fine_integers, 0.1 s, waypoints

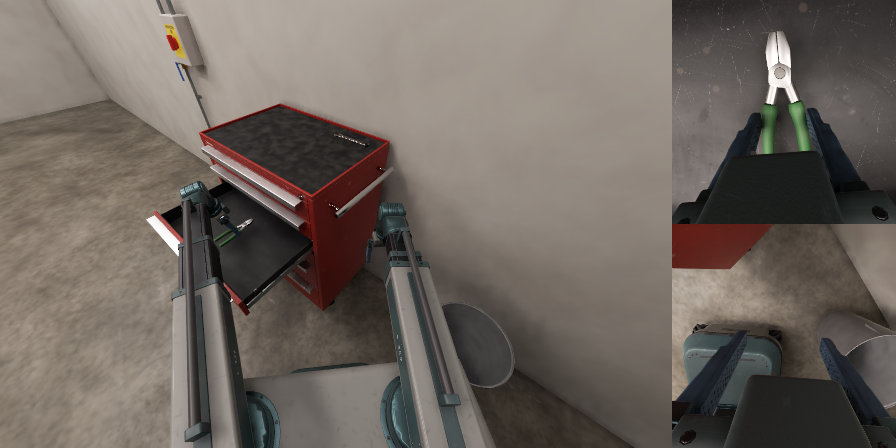R 510 -217 698, 1 -1 -100, 0 -100 1, 80. L 701 357 705, 17 -17 -97, -71 -71 0, 49. Camera 42 -7 1399, 69 -6 -73, -9 -100 0
50984,-21737,69831,31338,-7,108,8000,70100,35668,70508,27950,-11593,3454,4877

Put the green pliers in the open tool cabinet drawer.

51002,-21727,69793,31413,0,-16,8000,71880,33831,70541,27952,-11599,3447,3880
